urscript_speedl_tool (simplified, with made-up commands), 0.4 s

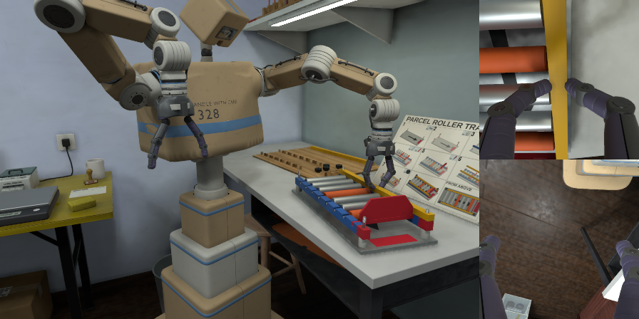R -151 183 770, 0 100 0, 75 0 66, 126, tips 0 -74 146, 0 74 147. L 425 343 978, -2 100 -1, 98 2 20, 13, tips 0 14 145, 0 -15 146. Base. Camera 428, -1 24 97, 100 3 0

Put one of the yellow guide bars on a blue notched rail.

right: speedl(in_tool([0.000, 0.000, 0.000, 0.00, 0.00, 0.00]), a=5)
right: rq_move(0)
right: set_thumb([0.000, 0.000, 0.000])
right: set_index([0.000, 0.000, 0.000])
left: speedl(in_tool([-0.001, -0.002, 0.003, 0.00, 0.00, 0.00]), a=5)
left: rq_move(205)
left: set_thumb([0.000, 0.053, 0.016])
left: set_index([0.000, -0.072, 0.027])
set_base([0.000, 0.000, 0.000])
